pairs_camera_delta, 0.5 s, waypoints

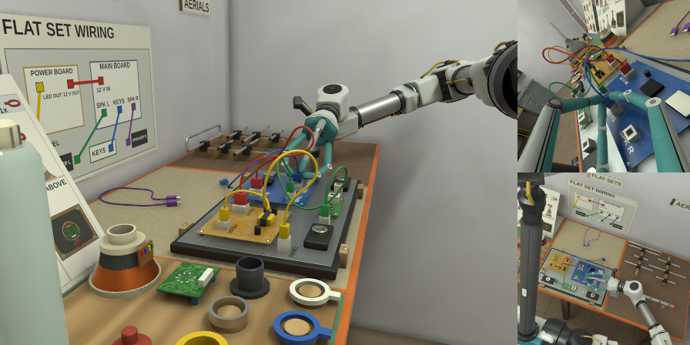R 85 -1 820, -35 61 -71, -17 71 68, 10, tips 0 -8 200, 16 8 202, -8 1 199. Base. Camera 1042, 1 -96 -29

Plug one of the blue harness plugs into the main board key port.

position x=+0 y=+2 z=+4 rotation rx=+1.7 ry=+0.7 rz=-0.7 grip=-10 thumb thumb_x=+0 thumb_y=+10 thumb_z=-1 index index_x=-9 index_y=+2 index_z=-6 middle middle_x=+10 middle_y=+10 middle_z=+0 | base forward=+0 left=+0 turn_left=+0.0
